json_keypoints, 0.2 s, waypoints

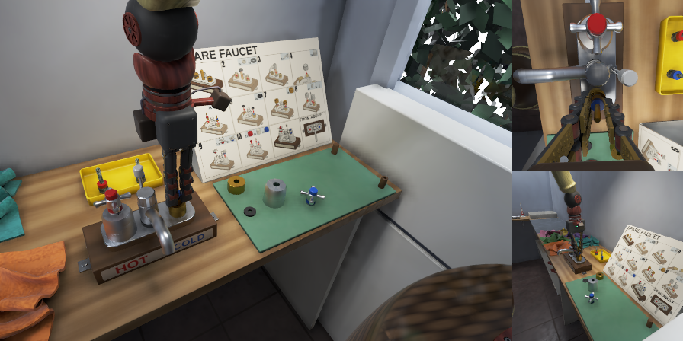R 476 289 974, 6 2 -100, 93 36 6, 18. Camera 57 256 1350, 76 -20 -62, -19 -98 9
{"arm": {"points": [468.2, 286.3, 1093.7, 457.9, 282.2, 972.7, 493.1, 295.7, 975.2]}}

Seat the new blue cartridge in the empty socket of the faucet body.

{"arm": {"points": [475.3, 288.6, 1086.0, 461.8, 283.3, 965.8, 491.9, 294.9, 966.3]}}
